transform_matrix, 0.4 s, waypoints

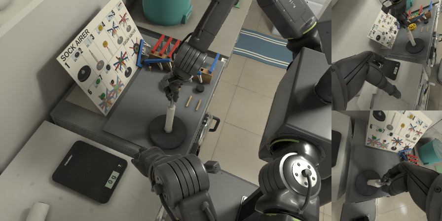R 414 21 242, -28 20 -94, 76 -55 -35, 5, tips 10 29 104, 21 46 106, 6 49 105, -9 35 47, -18 35 43. L 337 306 343, -6 5 -100, -82 57 8, 81, tips 13 10 103, 18 -89 104, 3 -90 105, -11 -90 102, -24 -88 86. Base. Camera 264 512 939, 18 -52 -83, -91 -42 7
right matrix: 0.584 0.762 -0.281 0.414 0.812 -0.547 0.205 0.021 0.002 -0.348 -0.938 0.242; gripper: 0.005; thumb: 0.010 0.029 0.104; index: 0.021 0.046 0.106; middle: 0.006 0.049 0.105; ring: -0.009 0.035 0.047; little: -0.018 0.035 0.043
left matrix: -0.573 -0.817 -0.065 0.337 -0.820 0.570 0.054 0.306 -0.007 0.084 -0.996 0.343; gripper: 0.081; thumb: 0.013 0.010 0.103; index: 0.018 -0.089 0.104; middle: 0.003 -0.090 0.105; ring: -0.011 -0.090 0.102; little: -0.024 -0.088 0.086
base: 0.000 0.000 0.000

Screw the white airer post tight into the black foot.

right matrix: 0.989 -0.139 0.050 0.412 -0.147 -0.931 0.333 0.020 0.000 -0.337 -0.941 0.241; gripper: 0.000; thumb: 0.015 0.041 0.100; index: 0.019 0.040 0.104; middle: 0.005 0.042 0.102
left matrix: -0.573 -0.817 -0.064 0.337 -0.820 0.570 0.054 0.306 -0.007 0.084 -0.996 0.343
